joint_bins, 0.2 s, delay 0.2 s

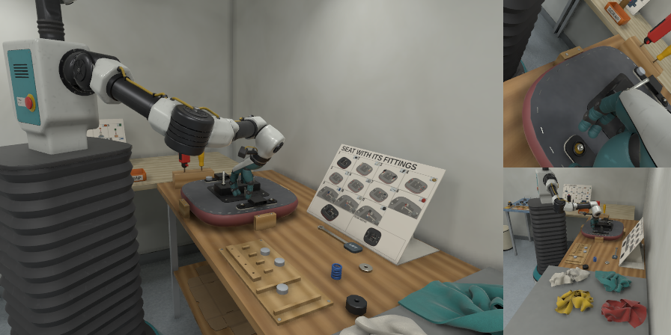R joints -5 68 98 103 -78 -77, 340 -429 106, -1 -1 -100, 18 98 -1, 38, tips 15 20 125, 23 73 125, 6 73 125, -10 40 66, -21 39 60. Torso joints 399. Base. Camera -503 -1015 473, 81 53 -26, 55 -83 2

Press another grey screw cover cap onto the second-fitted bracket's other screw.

130 125 99 129 111 95 100 128 128 128 128 128 128 128 128 128 128 128 128 128 128 128 128 128 128 128
